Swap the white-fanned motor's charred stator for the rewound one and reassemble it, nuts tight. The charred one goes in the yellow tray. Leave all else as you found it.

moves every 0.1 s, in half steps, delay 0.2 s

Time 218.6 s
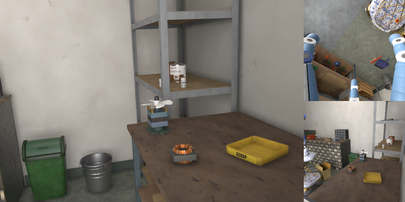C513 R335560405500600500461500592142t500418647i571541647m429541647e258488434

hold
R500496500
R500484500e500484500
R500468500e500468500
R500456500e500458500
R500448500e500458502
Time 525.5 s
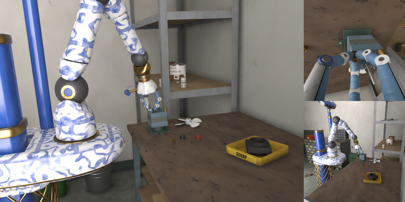C513 R494578550515596525543471585008t500490646i511505646m489508646e453459487

R502498500520616529500
R502498500520616529500
R502498500518616529500i485495492m510490493
R502500500520618531500
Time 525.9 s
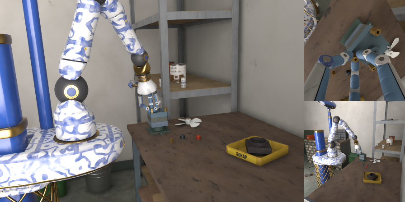C513 R494578550515596525596480518008t500489646i512505647m490507646e450459490

R500500500520618531500
R500500498518616529500
R500500498518616529500t500512494m509492494
R500500498520616529500
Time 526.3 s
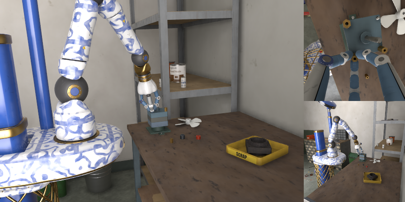C513 R495578550515596525578504437008t500488647i511505646m490506645e448458492

R500500498520616531500
R500500500520616531500
R500500500518610529500i487496493m508493496
R500498498510570518500
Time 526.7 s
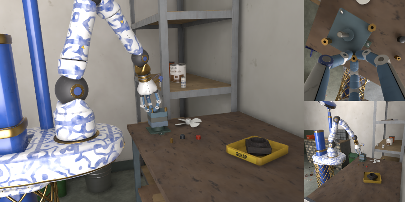C513 R495578550515596525501525403008t500488647i510505646m490506645e446458494

R500498500503526507500
hold
Rt500513493i489495494m510493494
R498500500t500510495i492496496m508495496
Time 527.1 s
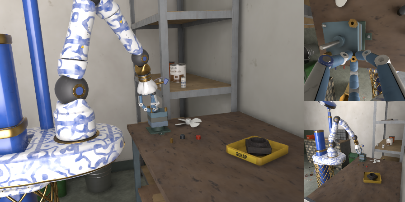C513 R495578550515596525469528409008t500488647i510505645m489505646e445458495

Rt500503499i497499499m503498499
R498500500500498500500t500499500i500501500m499500500
Rt500499500i501501500m499501500
R500500500498492498500t500498500i501501500m498501500
R500500500494452487500t500498499i502501499m498502500
R500500500487408476500t500494499i504503500m495503500
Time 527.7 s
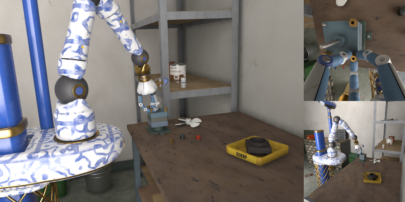C513 R495578550515596525471528409012t500485648i511506646m488506646e445458495

R502498500482388471500t500496499i505503500
R500498500482384469500m498502501
R500500500482382469500i502501501e514502486
R500500500482384469500
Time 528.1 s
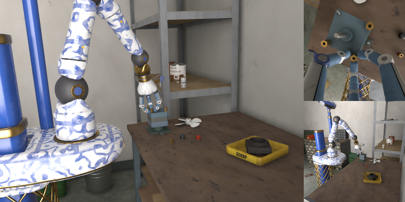C513 R495578550515596525536518409021t500481647i515509646m484508646e446458493

R502500500482384469500
R498500502480382471500
R498500500480382471500
R500500500482384471500
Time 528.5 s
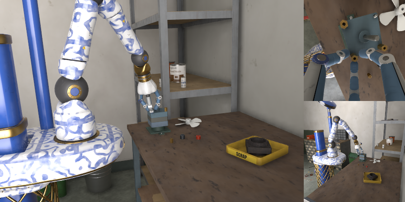C513 R494578550515596525595493468022t500481647i517510647m484509647e449459491

R500500500482384469500
R500500500482384469500
R500500500480384471500e519504482
R500500500480384471500
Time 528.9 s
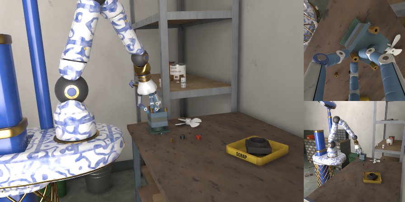C513 R494578550515596525582473551022t500481647i517510647m484509647e451459489

R500500500482384471500
R498500500482382471500
R500500498480382471500
R500500498482384469500
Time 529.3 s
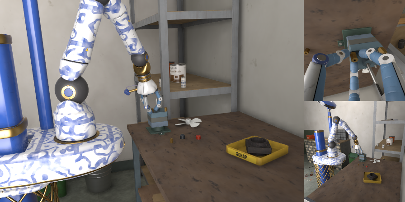C513 R494578550515596525508474596022t500481647i517510647m484509647e456460485

R500500500482384469500e528510474
R500500500480384471500
R502498500480384471500
R500500498482384471500
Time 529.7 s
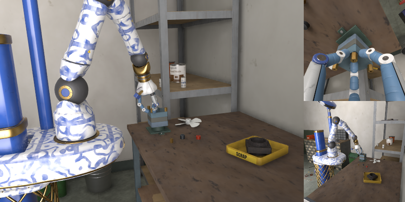C513 R494578550515596525428493569022t500481647i517510647m484509647e461462479

R498500498482384471500
R500500500482384471500
R502500500482384471500
R502500500482384469500
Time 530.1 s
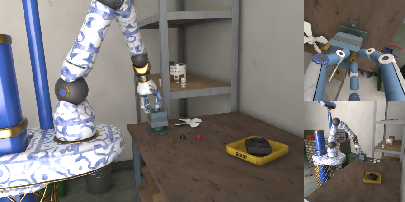C513 R494578550515596525402518491022t500481647i517510647m484509647e469466473

R500500500482384469500
R498498500482390473500
R500498500488430482500
hold
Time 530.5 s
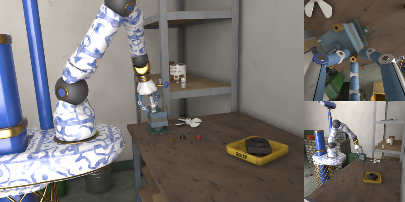C513 R494578550515596525449529419022t500481647i517510647m484509647e478473466

hold
R500500500500500500500
hold
hold
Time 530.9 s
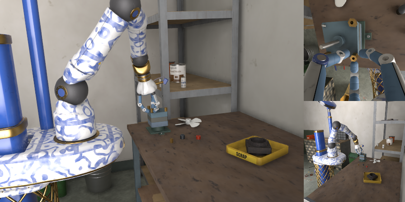C513 R494578550515596525468529410022t500481647i517510647m484509647e479474465

R500500500500502500500t500503500i497499500m502499500
Rt500505500i496497500m504498500
R500500500500502502500t500505500i495497500m504498500
R500500500501510504500t500505500i495497500m504498500
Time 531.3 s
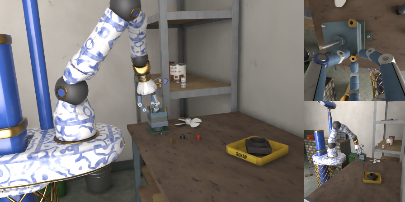C513 R494578550516596525468529410018t500483647i515509647m485508647e479474466

R500500500508548511500t500506500i495497500m505497500
R498500500515590522500t500501500i495497500
R498500498518612529500t500502499i498499499m502499499
R500500498518616529500t500507496i492497495m506496496
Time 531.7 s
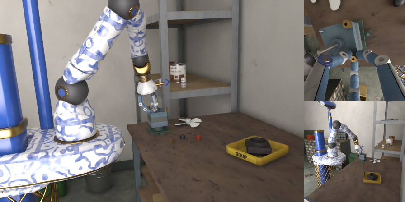C513 R494578550515596525437529428011t500486648i512506648m489507647e476471468

R500500500518618529500t500512494i488495492m511493493
R498500500520618529500t500513493i486493491m514491491
R498498500520616529500t500512494i487493492
R500498500518616531500
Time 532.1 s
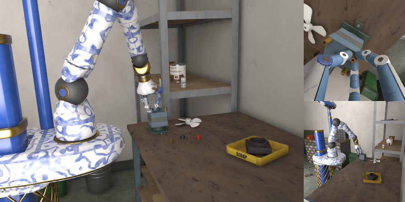C513 R494578550515596525401515505008t500487647i510505646m489507647e466464475

R500498500518616531500m514491491
R500498500520616529500m514490491
R498498500520616529500
R500498502520616529500
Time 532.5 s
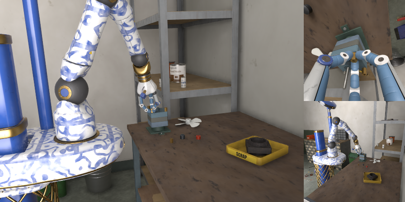C513 R494578550515596525439489578008t500489646i510505646m489508647e459461481

R500498502518616531500
R500498500518616531500
R500498500520616529500t500509496i486494493m514488490
R500498500520616529500
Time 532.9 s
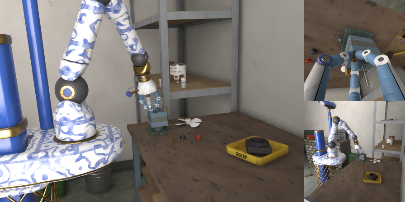C513 R494578550515596524522473594008t500489646i510505646m489508647e454460486

R502500500520616529500
R502500500518616529500i485494491
R500500500518616529500
R500500500520616531500
